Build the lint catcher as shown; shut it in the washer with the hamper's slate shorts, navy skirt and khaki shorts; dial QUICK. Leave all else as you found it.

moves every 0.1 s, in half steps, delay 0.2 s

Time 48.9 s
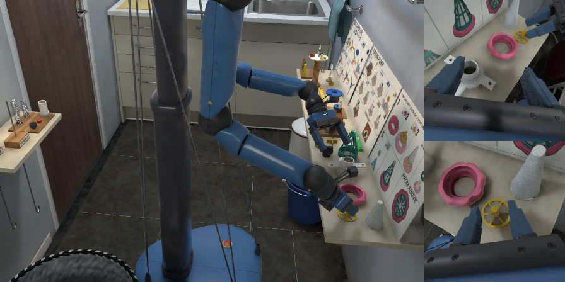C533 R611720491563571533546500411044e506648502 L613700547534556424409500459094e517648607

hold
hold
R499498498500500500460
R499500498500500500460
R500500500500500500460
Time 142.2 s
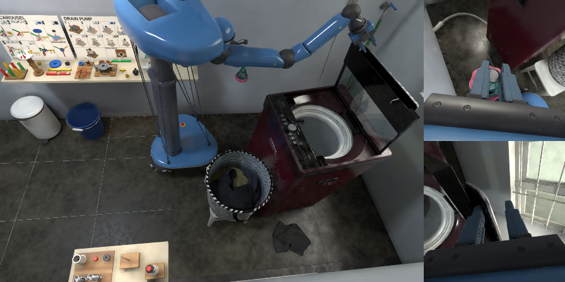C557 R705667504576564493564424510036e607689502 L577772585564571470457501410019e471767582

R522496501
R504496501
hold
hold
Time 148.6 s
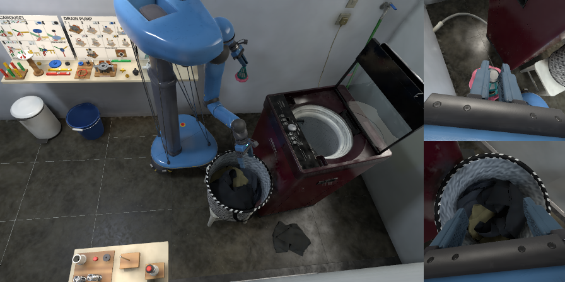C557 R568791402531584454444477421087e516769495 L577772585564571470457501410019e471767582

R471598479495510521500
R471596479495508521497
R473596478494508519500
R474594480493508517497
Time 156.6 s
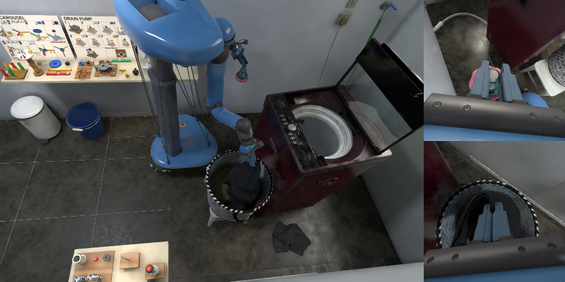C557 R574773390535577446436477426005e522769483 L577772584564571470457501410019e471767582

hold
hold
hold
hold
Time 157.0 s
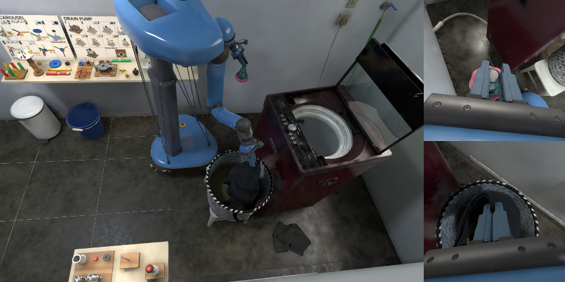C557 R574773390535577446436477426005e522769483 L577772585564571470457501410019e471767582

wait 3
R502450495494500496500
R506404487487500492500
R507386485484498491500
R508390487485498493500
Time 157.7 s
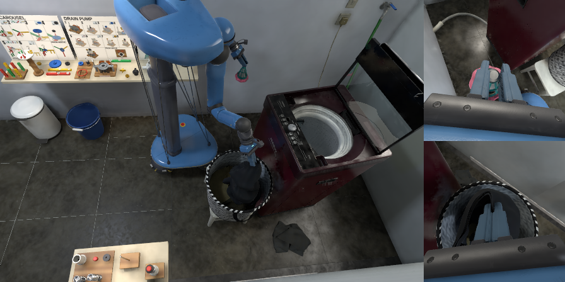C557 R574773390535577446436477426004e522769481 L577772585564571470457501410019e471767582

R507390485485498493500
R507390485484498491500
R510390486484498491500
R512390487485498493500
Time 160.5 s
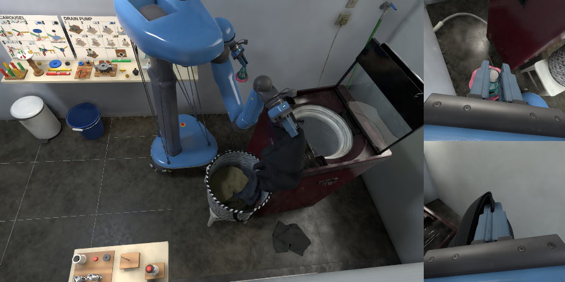C557 R593681378557536426437461433004e553738433 L577772584564571470457501410019e471767582

hold
hold
hold
hold
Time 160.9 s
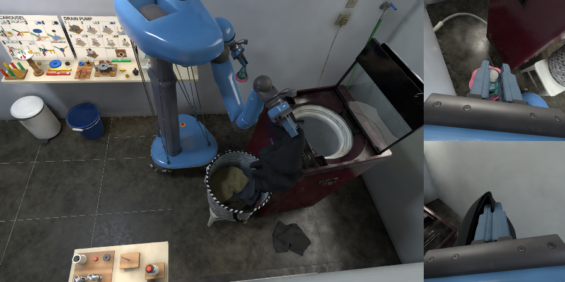C557 R593681378557536426437461433004e553738433 L577772584564571470457501410019e471767582

hold
hold
hold
hold
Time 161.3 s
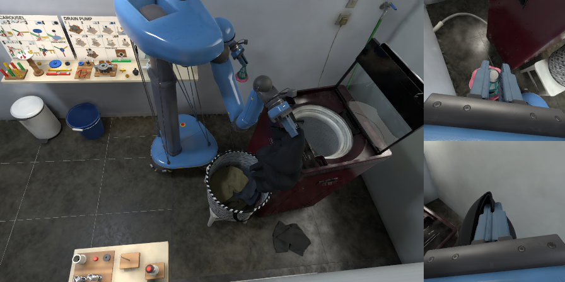C557 R593681378557536426437461433004e553738433 L577772584564571470457501410019e471767582

hold
hold
hold
hold
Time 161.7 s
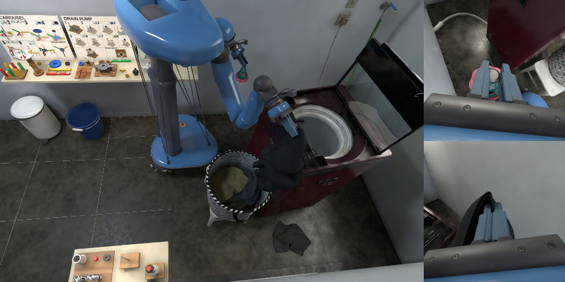C557 R593681378557536426437461433004e553738433 L577772584564571470457501410019e471767582

hold
hold
hold
hold
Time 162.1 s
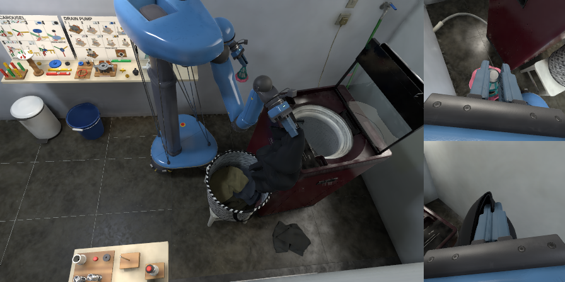C557 R593681378557536426437461433004e553738433 L577772584564571470457501410019e471767582

hold
hold
hold
hold
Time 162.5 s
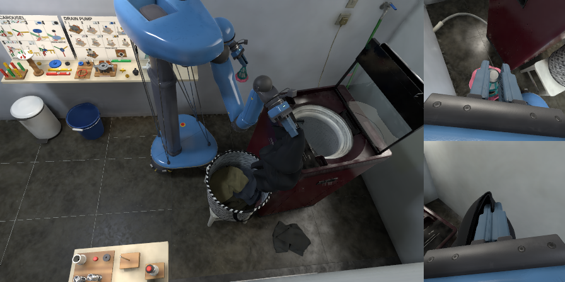C557 R593681378557536426437461433004e553738433 L577772584564571470457501410019e471767582

hold
hold
hold
hold
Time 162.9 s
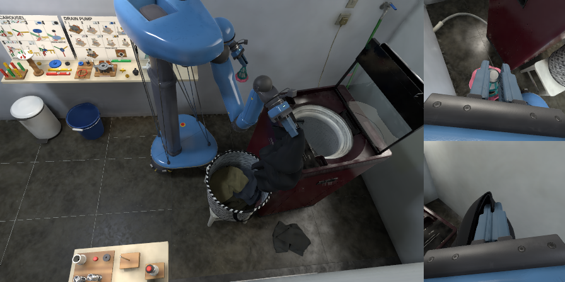C557 R593681378557536426437461433004e553738433 L577772584564571470457501410019e471767582

hold
hold
R528466507497494497500
R557438511495488498500
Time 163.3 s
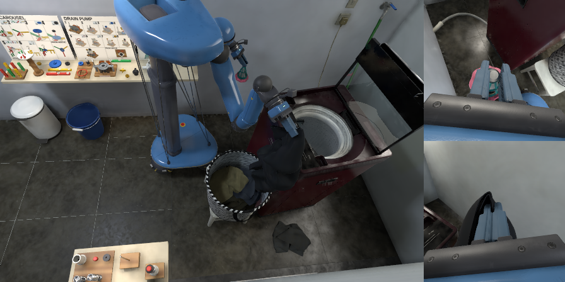C557 R593681378557536426437461433004e553738433 L577772584564571470457501410019e471767582

R577436519497484499500
R587448528500482500500
R591454533501482502500
R592458537503482501500
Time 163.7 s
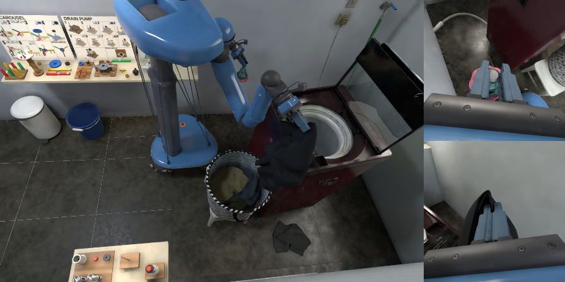C557 R604671380562535430442461429004e561730430 L577772584564571470457501410019e471767582

R590464542503480501500
R588470549503480503500
R584478557503482503500
R583486564503482503500
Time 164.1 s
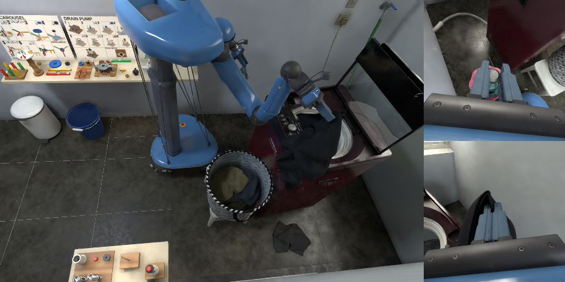C557 R625663388571538440453461421004e574719433 L577772584564571470457501410019e471767582

R580492569504480505500
R579496571504480505500
R578498574504480505500
R578498574504480505500
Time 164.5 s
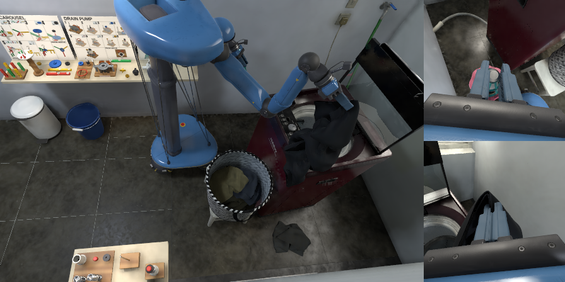C557 R644660401576543452467462414004e584713440 L577772584564571470457501410019e471767582

R574502575504482505500
R571508574505482507500
R566518576505482509500
R559530576506482511500
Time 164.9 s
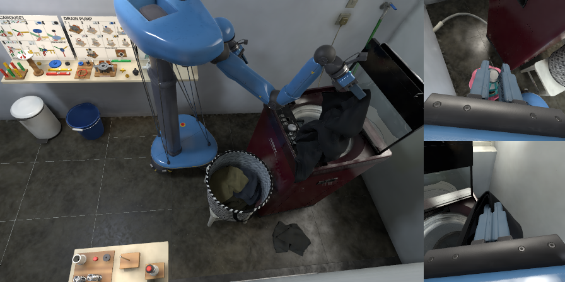C557 R660661415580548463480464409004e593708450 L577772584564571470457501410019e471767582

R553540577507484512500
R546548575505486515500
R540558569505486515500
R532568559505488515500
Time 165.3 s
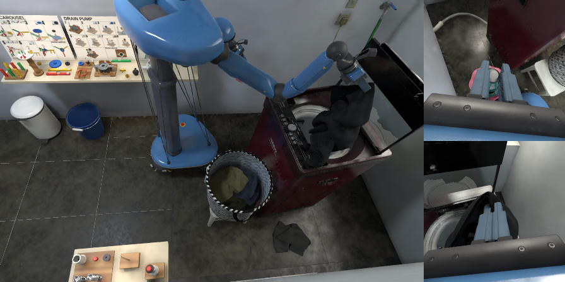C557 R676668434579557477496467406004e598707460 L577772585564571470457501410019e471767582

R522576543505492513500
R513584529504496511500
R505592515503498509500
R500598506503498508500
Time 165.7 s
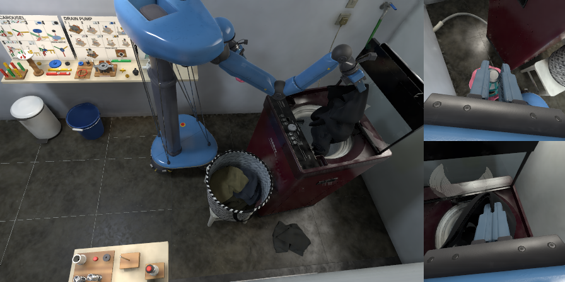C557 R684684447573567486508471405004e599711468 L577772585564571470457500410019e471767582

R496600501503500508500
R496600501502500506500
R496600501502500506500
R494600502503500508500
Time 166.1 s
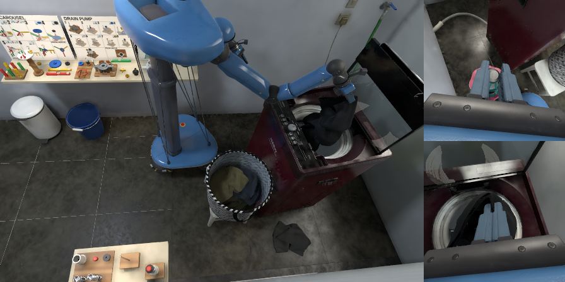C557 R685707449568572488510474404004e594724470 L577772585564571470457501410019e471767582

R494600502503502508500
R494602502503502509500
R494602500502500512500
R496600499502500512500
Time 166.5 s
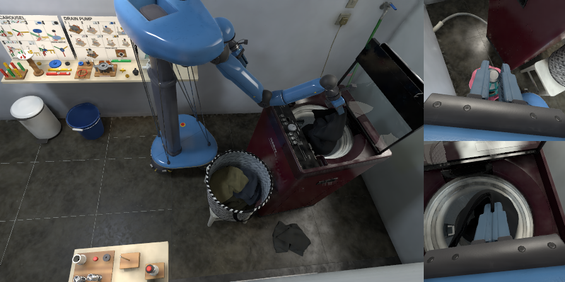C557 R685730449564576489511476403004e586734473 L577772585564571470457501410019e471767582

R494600502504500511500
R494596502504500511500
R494592502503500514500
R494586502503502514500
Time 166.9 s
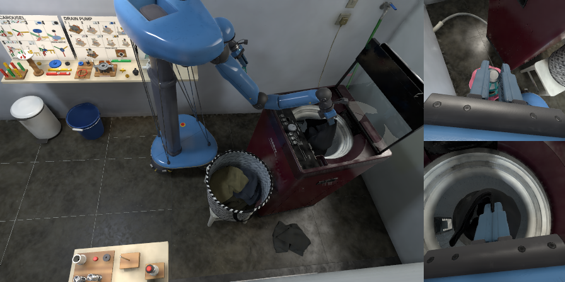C557 R684754450557582490513480403004e582740474 L577772585564571470457501410019e471767582

R494580502503502514500
R494576500503500514500
R494572500503500514500
R494572502503500514500
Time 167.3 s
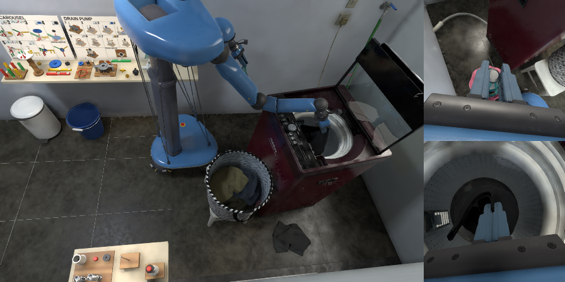C557 R684775450547588492514483402004e581741475 L577772585564571470457501410019e471767582

R494574502503500514500
R494570502503500514500
R496540501
hold
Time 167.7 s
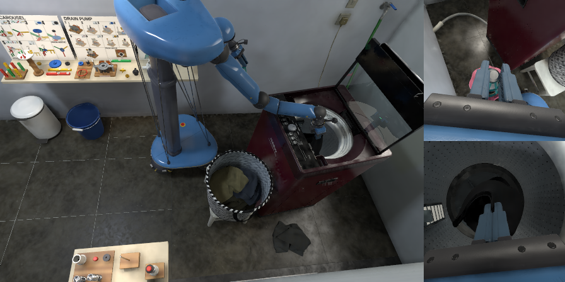C557 R683792450537593494515487402004e584738474 L577772585564571470457501410019e471767582

hold
hold
hold
hold
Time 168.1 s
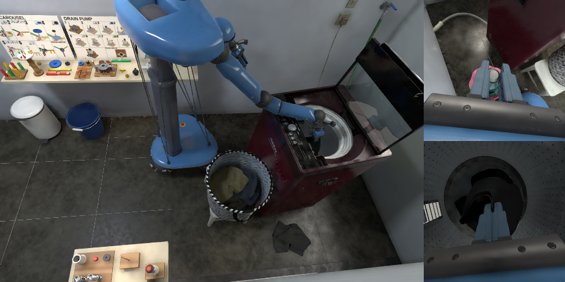C557 R683798450534594494516488402004e585736474 L577772585564571470457501410019e471767582

hold
R500496500
hold
hold
